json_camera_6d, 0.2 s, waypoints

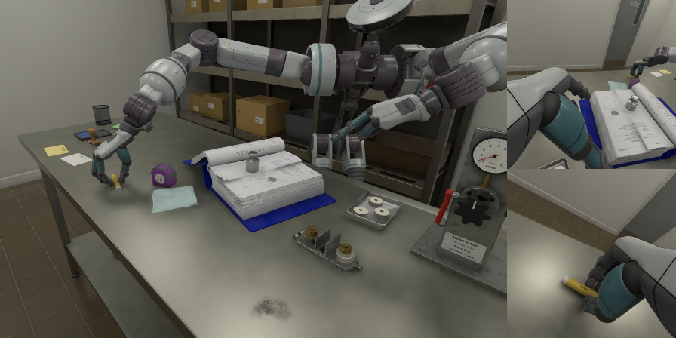R -464 37 1028, 0 91 41, -86 21 -47, 15, tips 22 42 151, 30 75 153, 6 79 153. L 273 -87 811, -43 45 78, 81 -19 56, 84, tips 22 14 152, 30 -130 154, 8 -50 80. Camera 477, 1 -91 -41
{"right": {"position": [-0.464, 0.037, 1.028], "rotation": [0.517, 0.348, -0.782, -0.856, 0.208, -0.473], "gripper": 0.015, "thumb": [0.022, 0.042, 0.151], "index": [0.030, 0.075, 0.153], "middle": [0.006, 0.079, 0.153]}, "left": {"position": [0.273, -0.087, 0.811], "rotation": [-0.397, -0.873, 0.282, 0.808, -0.188, 0.558], "gripper": 0.084, "thumb": [0.022, 0.014, 0.152], "index": [0.030, -0.130, 0.154], "middle": [0.008, -0.050, 0.080]}}

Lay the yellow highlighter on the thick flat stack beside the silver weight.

{"right": {"position": [-0.465, 0.037, 1.029], "rotation": [0.517, 0.349, -0.782, -0.856, 0.208, -0.473], "gripper": 0.000, "thumb": [0.022, 0.048, 0.149], "index": [0.030, 0.071, 0.152], "middle": [0.006, 0.077, 0.153]}, "left": {"position": [0.273, -0.087, 0.811], "rotation": [-0.398, -0.873, 0.282, 0.808, -0.188, 0.558], "gripper": 0.083, "thumb": [0.022, 0.014, 0.152], "index": [0.030, -0.130, 0.154], "middle": [0.008, -0.050, 0.080]}}
